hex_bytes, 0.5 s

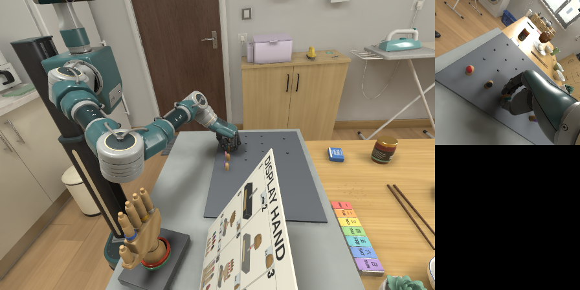R 1 487 707, 1 100 0, 100 -1 -4, 10, tips 15 34 125, 24 59 126, 7 60 125, -10 40 66, -22 39 59. Base. Camera 513, -5 55 83, 100 9 0

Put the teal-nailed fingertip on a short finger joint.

800800800800800800FFF8008237F17F77CA7F17F78007F78018007C18068007C9800800800
